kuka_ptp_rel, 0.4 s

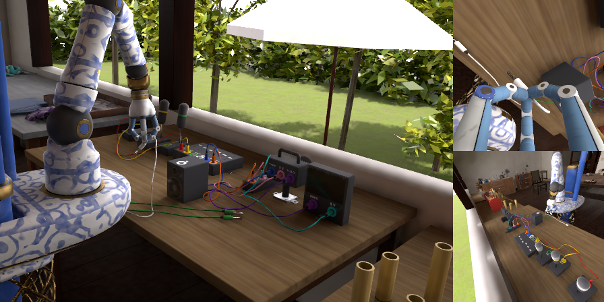R joints -15 19 20 118 -19 50 110, 398 165 928, 2 -16 -99, 45 -88 15, 1, tips 0 -9 130, 8 2 133, -9 2 133. Torso joints 514. Base. Camera -416 -1059 1376, 67 68 -31, 72 -69 5

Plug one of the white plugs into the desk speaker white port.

PTP_REL {A1 -10.09, A2 -1.34, A3 -7.65, A4 2.79, A5 -22.62, A6 10.38, A7 20.63}
GRIP(0.0)
SET_thumb({thumb_x 0.0, thumb_y 1.4, thumb_z -0.3})
